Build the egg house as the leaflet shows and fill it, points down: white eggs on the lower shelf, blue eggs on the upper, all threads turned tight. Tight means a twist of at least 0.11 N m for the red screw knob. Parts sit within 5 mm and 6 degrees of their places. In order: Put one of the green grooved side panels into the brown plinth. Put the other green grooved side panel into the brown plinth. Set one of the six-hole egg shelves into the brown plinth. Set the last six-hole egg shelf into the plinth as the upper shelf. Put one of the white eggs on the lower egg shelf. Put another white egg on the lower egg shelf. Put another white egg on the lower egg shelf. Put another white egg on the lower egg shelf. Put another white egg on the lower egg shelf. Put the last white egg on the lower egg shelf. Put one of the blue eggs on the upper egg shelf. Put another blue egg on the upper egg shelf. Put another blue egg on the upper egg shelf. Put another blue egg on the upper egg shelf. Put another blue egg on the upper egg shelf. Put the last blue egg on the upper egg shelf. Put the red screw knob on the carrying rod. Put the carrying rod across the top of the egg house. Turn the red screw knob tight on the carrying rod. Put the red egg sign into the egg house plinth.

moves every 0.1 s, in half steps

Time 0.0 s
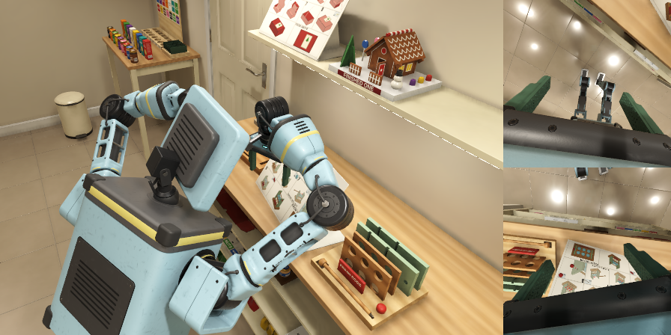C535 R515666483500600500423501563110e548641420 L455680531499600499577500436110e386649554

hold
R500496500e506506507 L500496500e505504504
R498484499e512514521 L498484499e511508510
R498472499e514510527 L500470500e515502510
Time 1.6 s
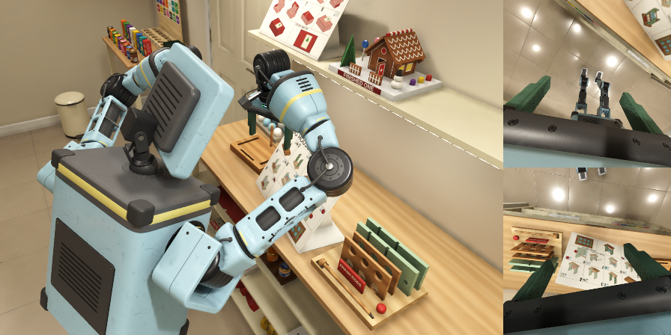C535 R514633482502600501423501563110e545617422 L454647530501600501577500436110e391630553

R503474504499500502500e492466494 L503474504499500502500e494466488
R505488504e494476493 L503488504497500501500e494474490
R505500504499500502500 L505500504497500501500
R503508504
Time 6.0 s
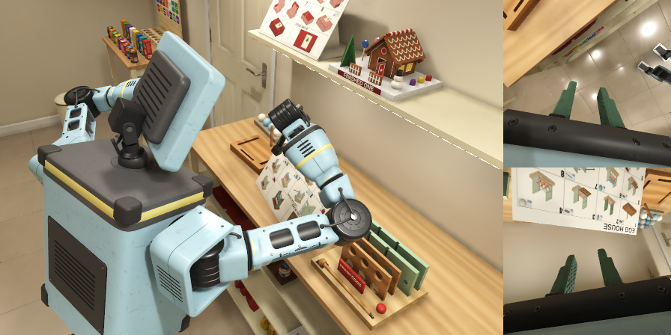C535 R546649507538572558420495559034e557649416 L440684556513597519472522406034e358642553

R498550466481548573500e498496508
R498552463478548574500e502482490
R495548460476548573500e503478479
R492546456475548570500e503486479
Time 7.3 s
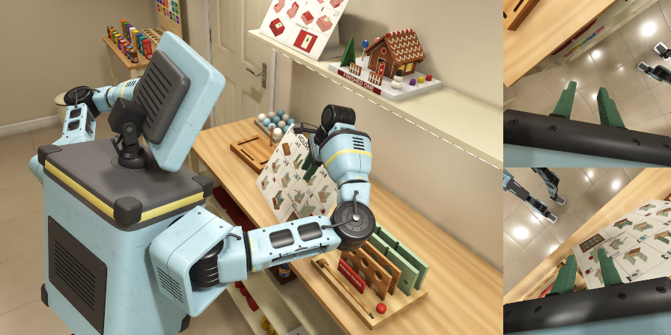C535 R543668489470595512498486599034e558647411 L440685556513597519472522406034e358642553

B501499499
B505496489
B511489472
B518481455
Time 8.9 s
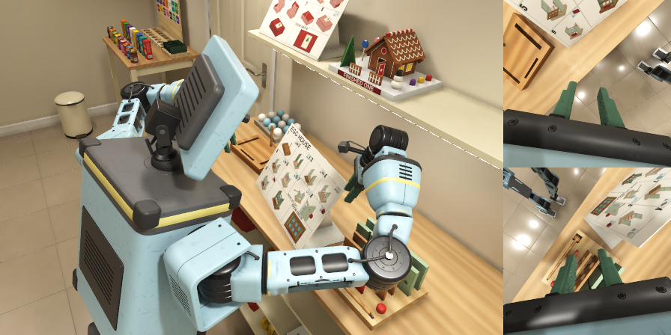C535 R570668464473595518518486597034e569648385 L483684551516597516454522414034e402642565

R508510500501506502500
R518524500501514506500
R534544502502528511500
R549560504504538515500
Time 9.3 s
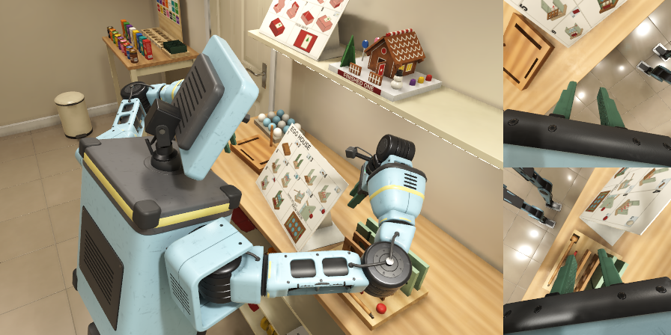C535 R576675464470593524534487593034e569651383 L483685551516597516454522414034e402642565

R559572502505546520500
R563576503504550519500
R565576503504550519500
R565576503505550520500
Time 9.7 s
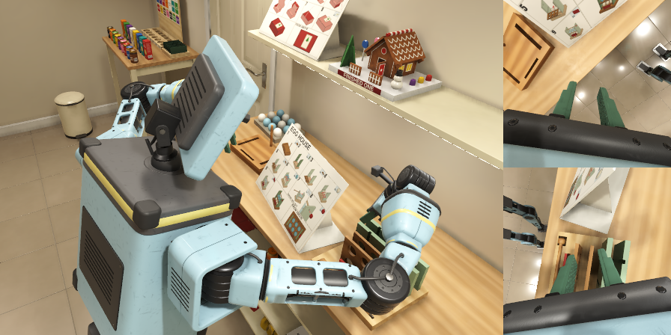C535 R590691465468587538567492574034e569659379 L483684551516597516454522414034e402642565

R563578503505550520500
R559576504504546517500e495530495
R538564503503530511500
R518548500501514504500
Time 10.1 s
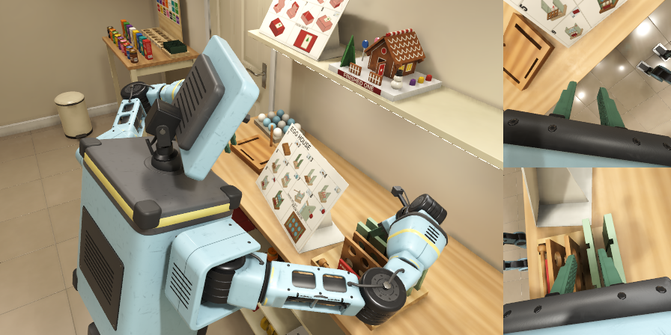C535 R600707466470582549585500552034e568667378 L484684551516597516454522414034e402642565

R506526501
hold
hold
hold
R500512500
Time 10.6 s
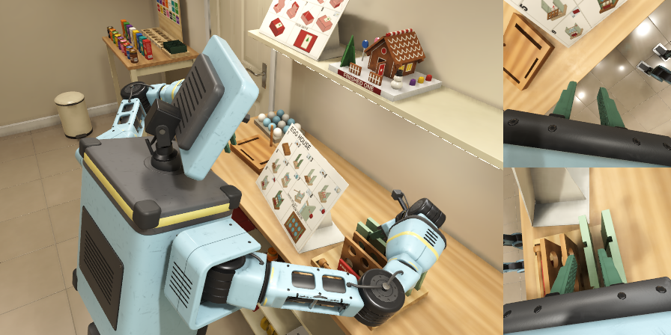C535 R600709466471582549586500551034e568668379 L483684551516597516454522414034e402642565

R500526500
R502540500500502500500
R502544500
R501538502
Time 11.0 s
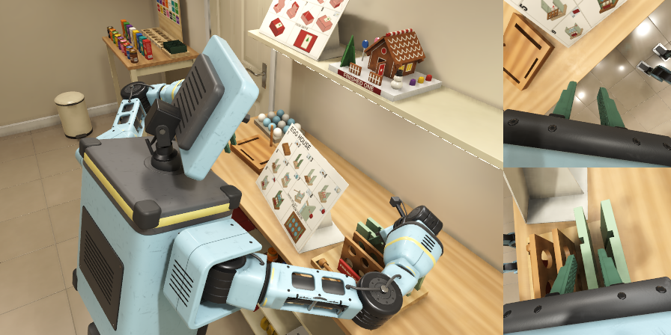C535 R600717466471582549586500551034e567672379 L483685551516597516454522414034e402642565

R501526502
R500514500
R500506500500500502466
R500500500
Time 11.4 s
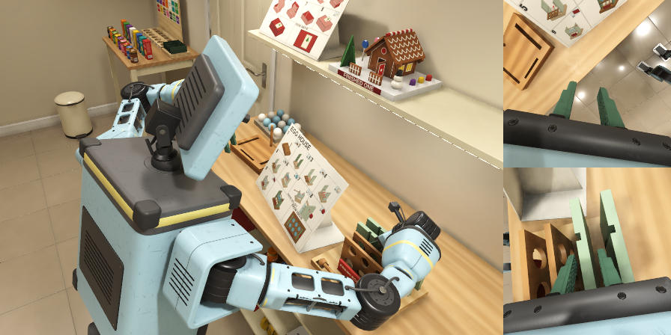C535 R601720466471582549586500551026e567673380 L483684551516597516454522414034e402642565

hold
hold
R500496500 L500500498
R500482500 L510500486497500495500
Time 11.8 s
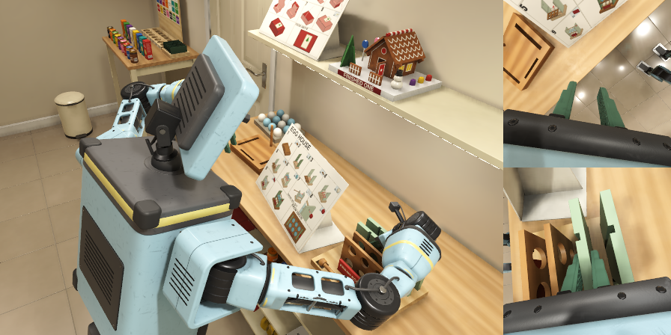C535 R601720467471582549586501551014e567673380 L484685550516597516454522414034e402642565

R500462500 L525502467492502490500
R498432500 L544502439484502482500
R500406500e506454493 L560504416479502474500
R500388498500498498500 L571502402477504470500
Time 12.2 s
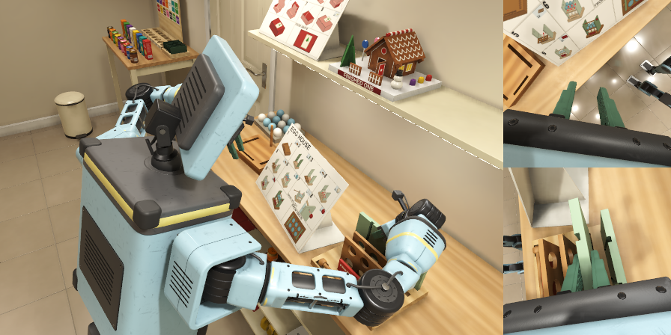C535 R601706467471582549586501550014e568667379 L493685538529595506456519412034e407643565

R499386494502496499500 L575502397473504467500e541512500
R496406483507484498500 L575502395473504467500e546516499
R494430466509468496500 L575500395473504467500e552524496
R493454451514454493500 L577496395474504465500e557530493
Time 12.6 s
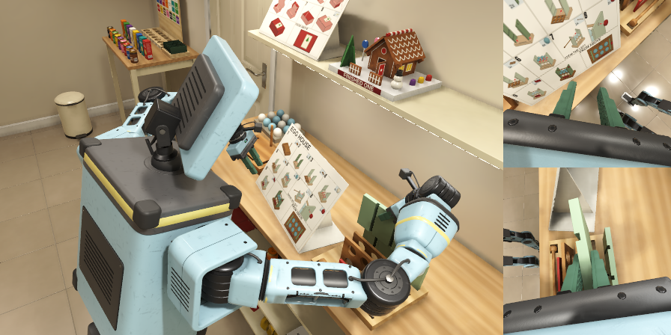C535 R600686462466580549579496561014e569659378 L510685516552585488457513411034e418647565

R492472440519444490500 L575498395474504465500e560536490
R491480436519442490500 L575498395473504467500e567544486
R491478436519440490500 L575496395473504467500e571552478
R491480436519440490500 L573496396473504467500e573564470
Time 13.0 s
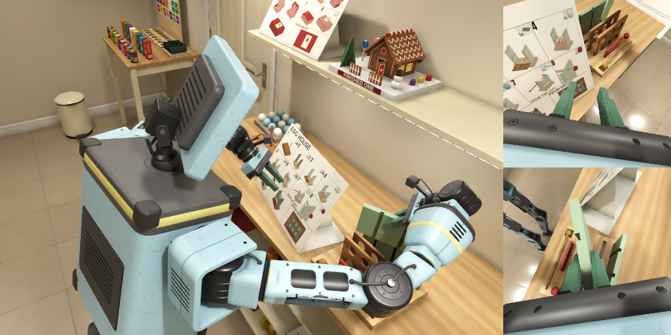C535 R598681449451576542545481587014e569658376 L527685493570565472457507410034e433656562

R490478438519440488500 L572494400476504465500e571574464
R489484442519442488500e500482492 L565498409477504470500e566582458
R490484450521444489500e499468487 L557496419478502472500e554580456
R487486460524446487500e498460483 L541496442485500478500
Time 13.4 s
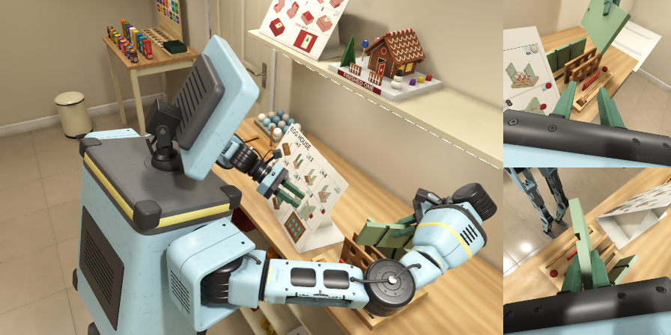C535 R597677436441575530502464593014e569653374 L542684473582542460456501410034e448672553

R485490470526446488500e496460485 L525496463491500485500
R481494483528446486500e497472489 L513500482496500493500
R481498493532446485500e498486491
R480500499534448486500e498496491 L501500502
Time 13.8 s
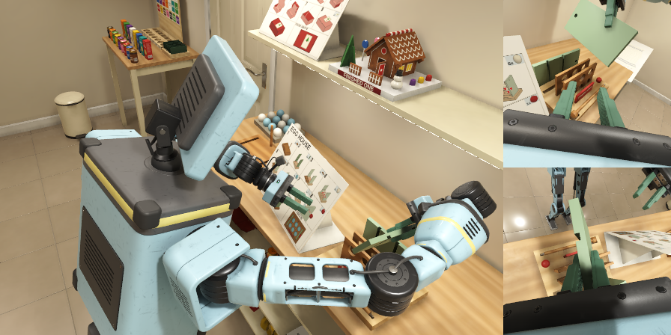C535 R593675431437575521462447576014e568647371 L546684468584534459456500410034e451678549

R479502501534448488500e498502493
R479502501532448487500e499504496
R479504503532448485500e499506494
R478500505536448486500e497506489
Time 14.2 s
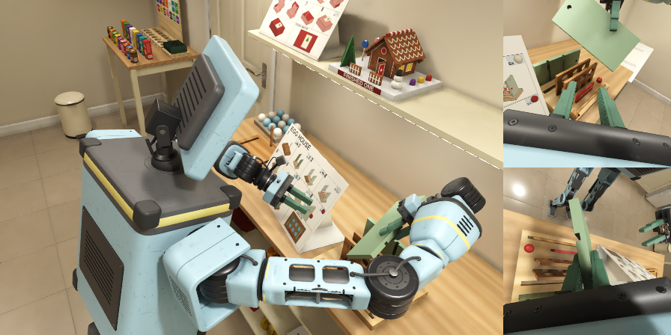C535 R589676432437576515436438545014e568648370 L546684468584534459456500410034e451678549

R478502505536450488500e498508491
R479506509536452486500e500510492
R479508518536452486500e498510493
R477508525538452487500e500510498
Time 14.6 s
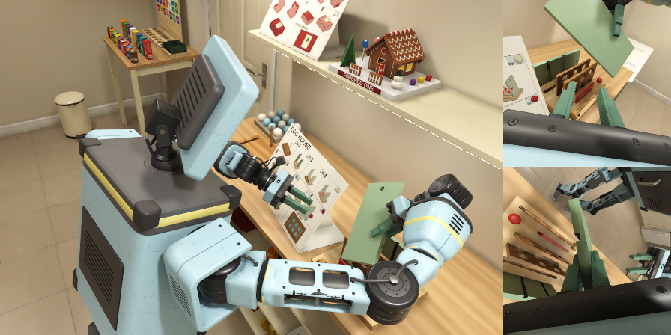C535 R583678434440579513420440493014e568650368 L546684468584534459456500410034e451678549

R475508533541454485500
R476512539543456486500
R475512545545458486500
R474514547545458486500
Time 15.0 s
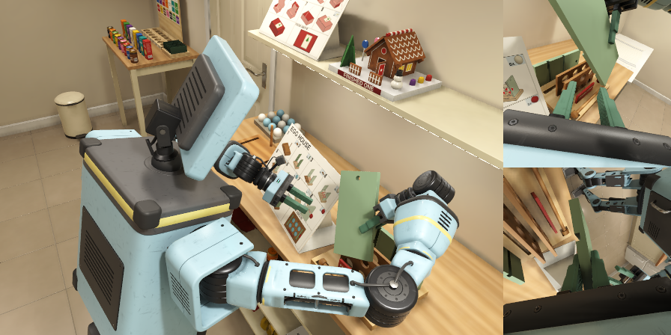C535 R578680442443580518425458449014e568653369 L546684468584534459456500410034e451678549

R474514549545456486500
R474514549545456486500
R474514547544458488500
R478510538537466491500e500512508
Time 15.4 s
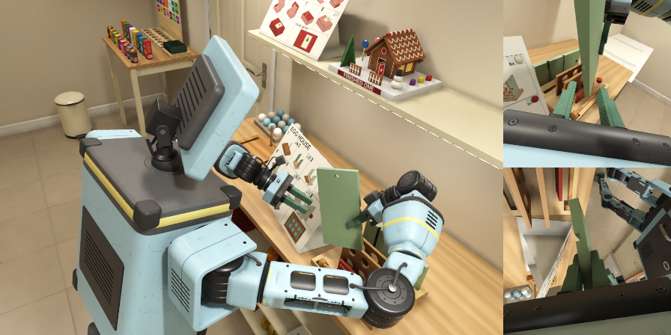C535 R572684453443578526445487417014e568659371 L546684468584534459456500410034e451678549

R485506527527476492500
R492502515515488496500
hold
R500498500
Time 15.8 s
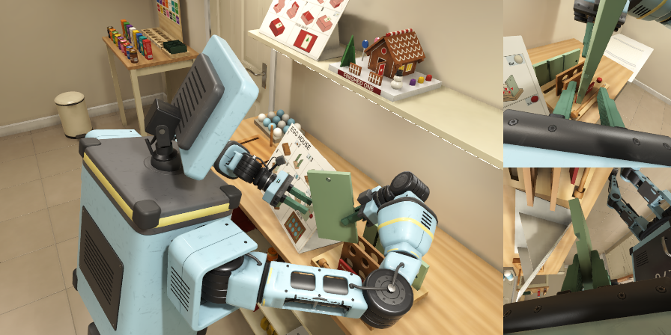C535 R569685457443577529455500411014e568660372 L546684468584534459456500410034e451678549

R500498500500500502500
hold
L500502500
L513508497500502500500
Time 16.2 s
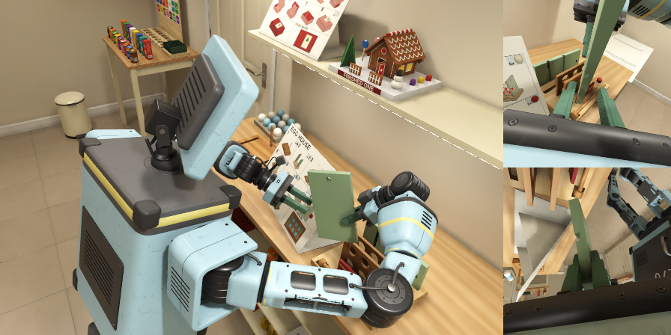C535 R569685457442576529455500411014e568660372 L546684468584534459456500410034e451678549

L527514490502504500500
L539518483502504500500
L544518478
L538516478
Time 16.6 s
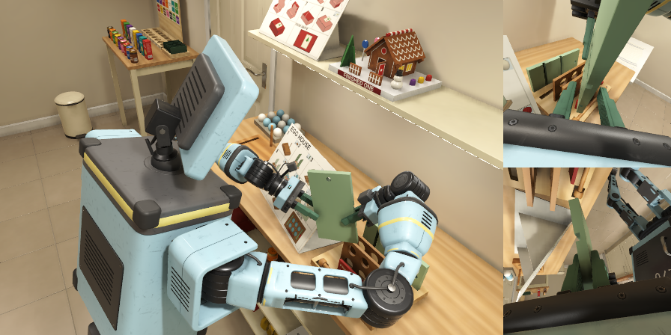C535 R569685457442577529455500411014e568660372 L555688465583535457454501411034e457678545

L529514482
L517508490
hold
hold
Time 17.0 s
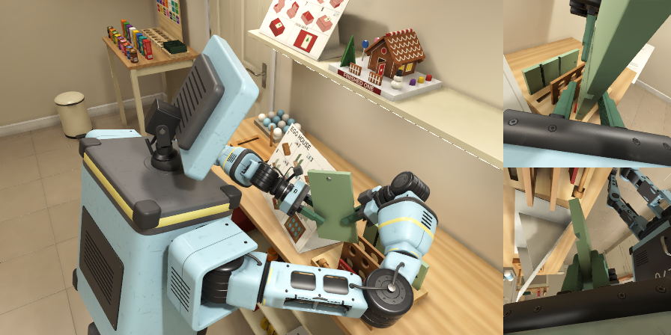C535 R569685457442576529455500411014e568660372 L558689463583535457454501411034e460679542

L498500501500500500466
hold
L500500500
hold
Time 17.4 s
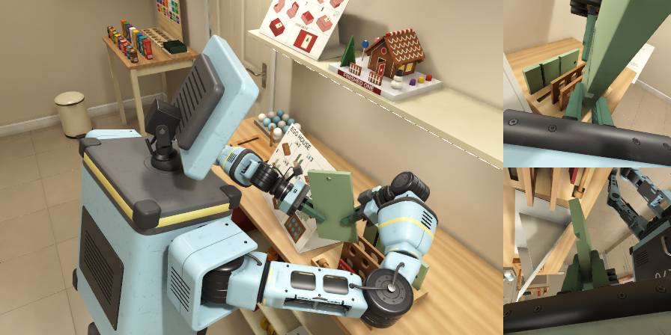C535 R569685457443576529455500411014e568660372 L558690463583535457454501411014e460679542

hold
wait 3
R500500500500498500520
hold
hold
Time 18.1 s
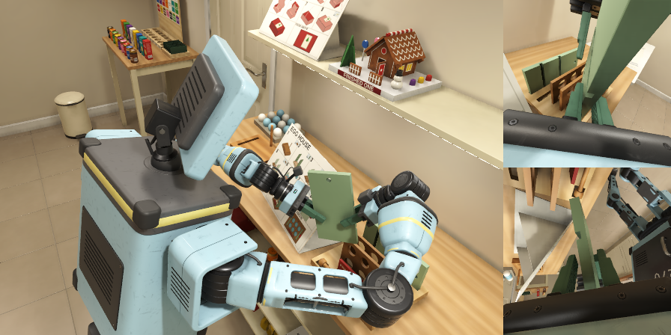C535 R569685457442577529455500410034e568660372 L558690463583535457454501411014e460679542

L500496500
R503494497 L500496500500500498500
R512482493
R524470487500502500500
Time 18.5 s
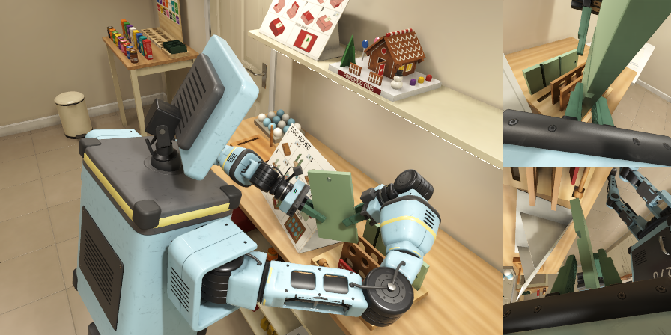C535 R571683456442576529455500410034e569659372 L558689463583535457454501411014e460679542

R534458486498506501500
R536462488492514508500
R529484499484528515500
R525506508478538521500 L492500498504506501500
